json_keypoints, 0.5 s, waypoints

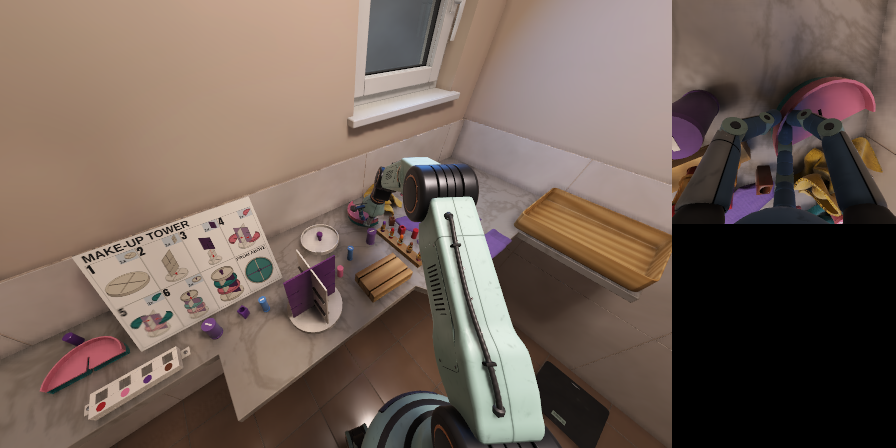R 690 -98 37, 28 11 -95, 90 -38 21, 6, tips 0 -12 147, 9 6 147, -8 6 146. Base. Head -14 44. Camera 47 191 685, 70 -17 -70, -24 -97 0
{"arm": {"points": [657.4, -111.2, 151.4, 678.6, -92.6, 34.0, 702.2, -102.6, 39.6], "thumb": [0.0, -12.2, 147.3], "index": [9.1, 5.7, 147.1], "middle": [-8.2, 6.5, 145.9]}, "base": [0.0, 0.0, 0.000], "head": [-0.241, 0.769]}

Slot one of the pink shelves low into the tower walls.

{"arm": {"points": [657.7, -110.8, 149.5, 678.7, -92.0, 32.1, 702.5, -102.4, 37.7], "thumb": [0.0, 8.3, 135.0], "index": [-18.9, -10.9, 126.2], "middle": [15.9, -9.1, 127.7]}}
